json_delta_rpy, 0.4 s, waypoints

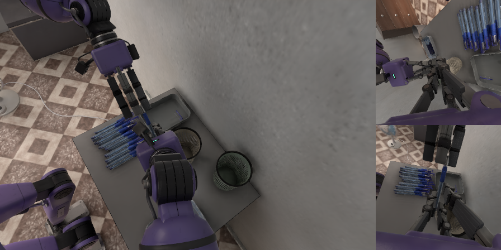R 482 -65 785, 22 64 -73, 98 -17 14, 9. L 475 17 835, -3 -75 -67, 16 65 -74, 4. Camera 372 -296 1347, 33 34 -88, 82 -57 8

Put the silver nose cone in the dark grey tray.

{"right": {"position": {"x": 0.1, "y": -0.3, "z": -0.6}, "rotation": {"roll": 0.1, "pitch": 0.0, "yaw": -0.1}, "grip": 0.00}, "left": {"position": {"x": 3.7, "y": -6.9, "z": 8.2}, "rotation": {"roll": 14.6, "pitch": 35.1, "yaw": 39.9}}}
